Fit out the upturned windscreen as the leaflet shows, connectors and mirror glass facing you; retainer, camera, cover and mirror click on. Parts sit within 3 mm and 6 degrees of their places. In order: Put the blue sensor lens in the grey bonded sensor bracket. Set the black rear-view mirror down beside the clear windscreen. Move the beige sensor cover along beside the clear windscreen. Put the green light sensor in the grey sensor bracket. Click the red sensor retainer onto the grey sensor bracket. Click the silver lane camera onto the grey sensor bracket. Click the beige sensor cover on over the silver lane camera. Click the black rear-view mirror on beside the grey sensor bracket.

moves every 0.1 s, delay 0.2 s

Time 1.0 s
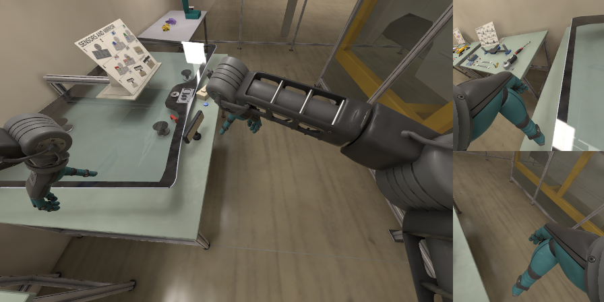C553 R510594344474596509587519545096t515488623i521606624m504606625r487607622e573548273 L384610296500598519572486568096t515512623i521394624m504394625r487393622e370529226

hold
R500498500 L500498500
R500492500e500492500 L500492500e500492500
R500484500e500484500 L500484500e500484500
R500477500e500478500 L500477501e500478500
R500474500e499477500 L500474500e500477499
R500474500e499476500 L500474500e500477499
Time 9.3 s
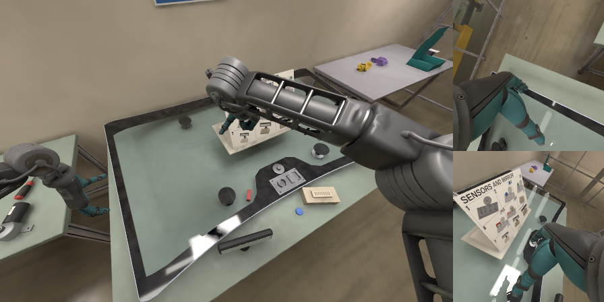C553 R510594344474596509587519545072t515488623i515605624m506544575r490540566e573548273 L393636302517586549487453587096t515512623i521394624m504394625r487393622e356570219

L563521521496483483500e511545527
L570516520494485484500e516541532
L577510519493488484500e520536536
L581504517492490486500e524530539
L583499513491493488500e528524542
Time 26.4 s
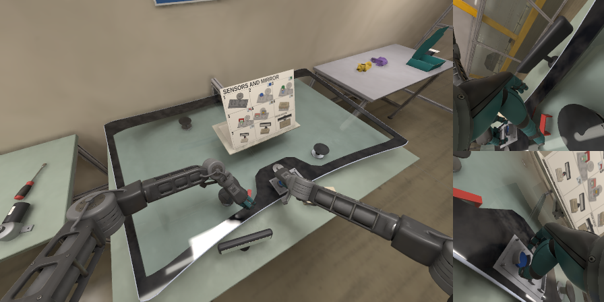C553 R574680335535593516455502589028t515518625i516579626m506544574r490540565e622594245 L518672311534591525442500581096t515512623i521394624m504394625r487393622e415608276

R500494500
Ri500499500
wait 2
Rt516507500i500510500m499500506r500500501
Rt540526493i503535494m498510532r500499515
Rt551547478i506549485m497553551r497525547
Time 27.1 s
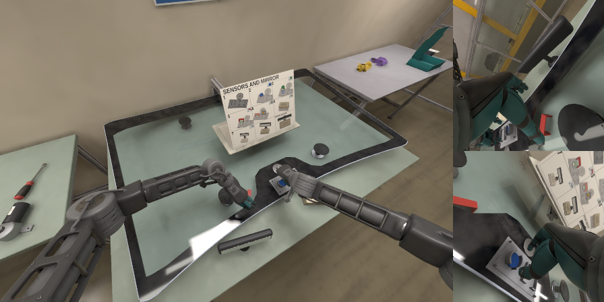C553 R574675335535593515455502589027t515518625i515576626m506544574r490540566e623592244 L518672311534591525442500581096t515512623i521394624m504394625r487393622e415608276

Rt536562461i509547479m498597529r494577547
Rt501563455i509530481m500597494r493598517
Ri506515488r496579483
Rt490518486i503508492m501519484
Rt494506496i501506494m500505494r500511489
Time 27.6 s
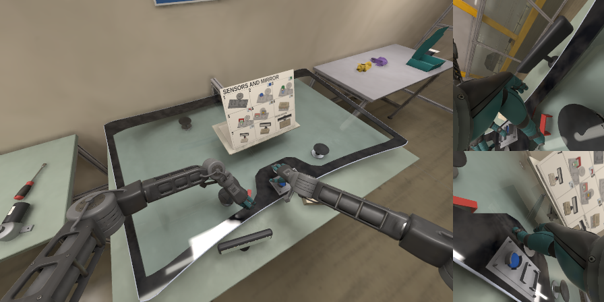C553 R574675335535593515455502589033t567593582i525636604m504644612r483624614e623592244 L518672311534591525442500581096t515512623i521394624m504394625r487393622e415608276

R500496500t497502500 L498498502
R500477500 L489491513500497500500
R500455500 L479483526500493500500
R500444501 L474480533500491500500
R502446498 L473481534500491500500
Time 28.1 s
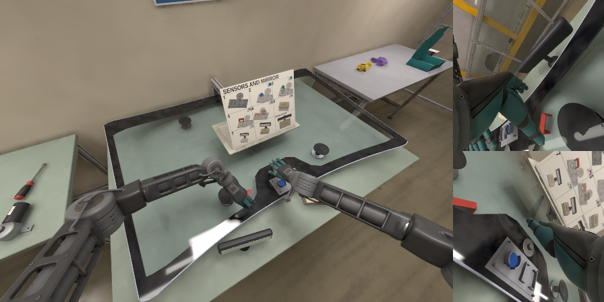C553 R574669335535593516455502589029t556604574i527644597m504652605r483645597e625588243 L515669314534591526439500580096t515512623i521394624m504394625r487393622e412606276

R507456486 L473483533500490500500
R512468477 L473484534500490500500
R509483482 L473486534500491500500
R503494493 L472488535500491500500
L471489536500490500500
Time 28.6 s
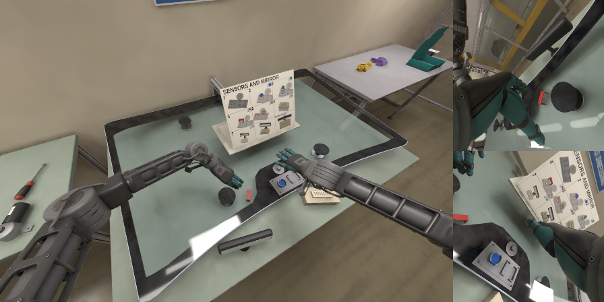C553 R578646329534593516455502589029t556604575i527644597m504652605r483645597e632579234 L500660333529591531427500568096t515512623i521394624m504394625r487393622e407600276

L473491533500490500500
L484496520
L494499507
L500500501
hold
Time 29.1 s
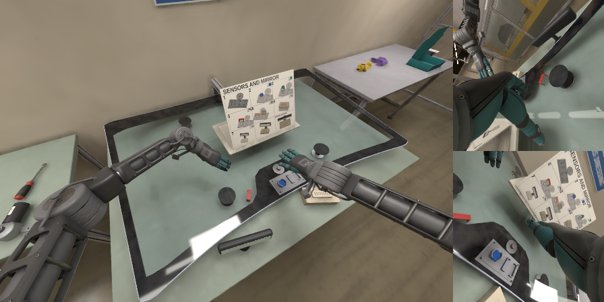C553 R578645328534593515455502589029t556604575i527644597m504652605r483645597e632579234 L488656347524591534418500557096t515512623i521394624m504394625r487393622e406598277

hold
R500500500500500501500
R498502499499500502500
R495504498499501504500
R491506497498502505500
R489508496497502507500
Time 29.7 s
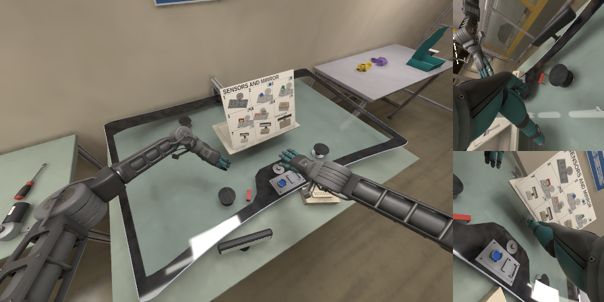C553 R577646328533593515455502589029t556604575i527644597m504652605r483645597e632580234 L488656347524591535418500557096t515512623i521394624m504394625r487393622e406598277

R486509495496503509500
R483510493496504512500
R480511491495504514500e499511499
R478513490494505515500e499515498
R476513490493506517500e498515499
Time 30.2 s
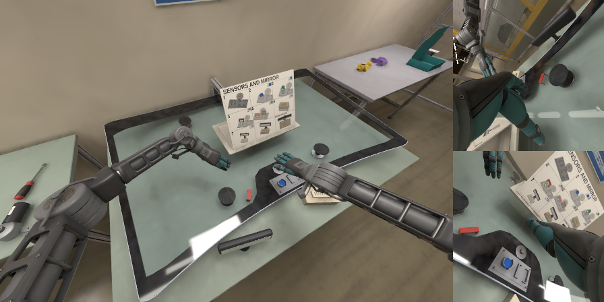C553 R569651325517598507460500592029t556604575i527644597m504652605r483645597e631583235 L488656348524591535418500557096t515512623i521394624m504394625r487393622e406598277

R474512489492507519500e498515498
R473511488491508520500e497516498
R471511487489509521500e497518497
R470509487488511523500e497519496
R470508487488512524500e497520494
